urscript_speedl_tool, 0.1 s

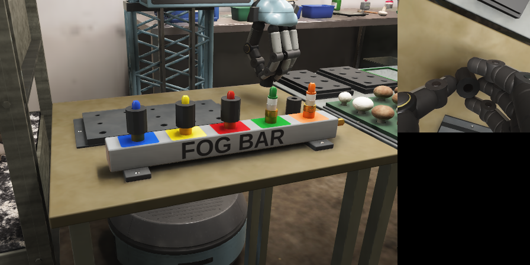R 171 217 916, 1 100 0, 62 -1 -78, 26, tips 0 -21 174, 30 13 175, 0 29 179, -30 13 175. Camera 293, 0 39 92, 100 0 0

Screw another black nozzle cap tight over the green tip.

speedl(in_tool([-0.128, 0.078, -0.058, 0.01, 0.01, -1.62]), a=5)
rq_move(236)
set_thumb([0.000, -0.021, 0.010])
set_index([0.000, 0.014, 0.010])
set_middle([0.000, 0.016, 0.005])
set_ring([0.000, 0.015, 0.007])
